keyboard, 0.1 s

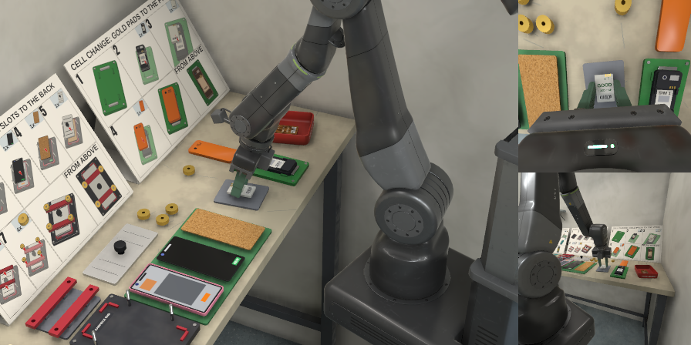R -73 1116 1439, -27 96 9, 32 0 95, 33. Camera 1144, -2 60 80, 100 3 0

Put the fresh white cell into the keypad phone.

> r2 x10
